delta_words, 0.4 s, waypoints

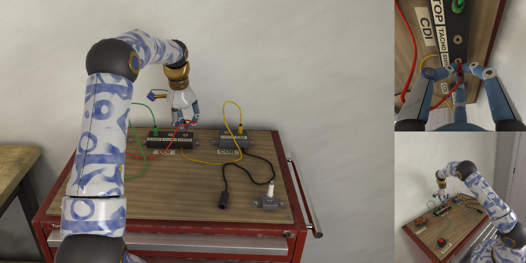R -40 552 926, 9 99 14, 54 -16 83, 8, tips 0 -13 146, 11 6 146, -10 5 146. Base. Camera 620, 0 53 85, 100 0 0

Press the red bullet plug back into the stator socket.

R down 6 tipnear 3 close 1t500519489i478485483m520486485 B500500500
